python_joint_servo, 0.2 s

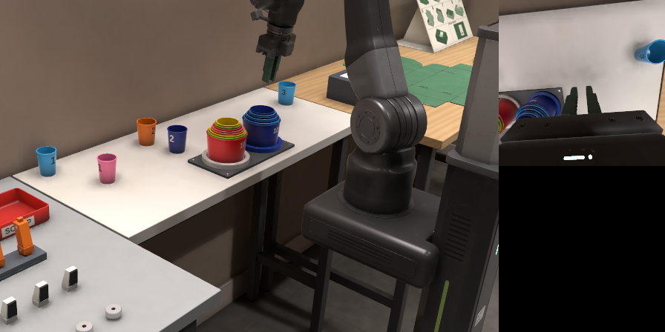R joints 18 32 88 4 52 -21, 523 -207 939, 16 1 -99, 1 -100 -1, 15. Torso joints 414. Base. Camera -489 1200 1478, 54 -72 -42, -78 -62 6
arm.servo_j([0.317, 0.557, 1.533, 0.071, 0.905, -0.368])
arm.gripper.move(0.015)
torso.move(0.414)
base.move(0.000, 0.000, 0.000)

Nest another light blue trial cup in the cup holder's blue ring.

arm.servo_j([0.401, 0.638, 1.413, 0.078, 0.945, -0.451])
base.move(0.000, 0.000, -0.001)
